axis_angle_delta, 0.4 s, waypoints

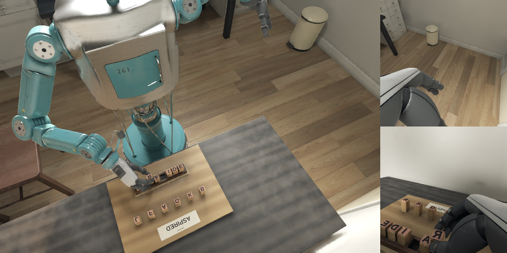R 484 -97 883, 11 59 -80, 99 0 13, 15, tips 15 31 124, 23 61 125, 6 61 125. L 276 447 1194, 64 17 -75, 64 -66 40, 96, tips 15 12 123, 21 -106 124, 4 -106 125. Base. Camera 780 -60 1675, -47 21 -86, 41 91 0

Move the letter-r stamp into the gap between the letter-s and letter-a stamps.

right position: -0.1 0.0 -0.8; gripper: 0.0; thumb: 0.2 1.7 -0.6; index: -0.1 -0.9 -0.3; middle: 0.0 -0.9 -0.4
left position: 0.0 0.0 0.0
